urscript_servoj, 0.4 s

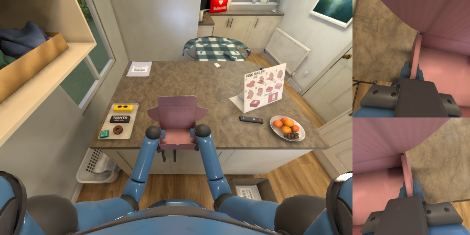R joints -14 4 109 -6 -85 11, 541 -128 962, 47 1 -88, 2 -100 0, 13. L joints -17 3 109 -8 -85 16, 531 112 961, 47 1 -88, 1 -100 0, 13. Torso joints 766. Base. Head 0 52. Camera 101 -1 1686, 62 0 -78, 0 -100 0
servoj([-0.2360, 0.0673, 1.8938, -0.1025, -1.4852, 0.1969]) # right
rq_move(219) # right
servoj([-0.2903, 0.0526, 1.9057, -0.1413, -1.4873, 0.2827]) # left
rq_move(219) # left
set_torso([0.766])
set_base([0.000, 0.000, 0.0000])
set_head([0.0008, 0.8993])

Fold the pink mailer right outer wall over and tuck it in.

servoj([-0.2362, 0.0649, 1.8955, -0.1038, -1.4808, 0.1954]) # right
rq_move(255) # right
servoj([-0.2912, 0.0539, 1.9044, -0.1427, -1.4912, 0.2799]) # left
rq_move(255) # left
set_base([0.046, 0.012, 0.0025])
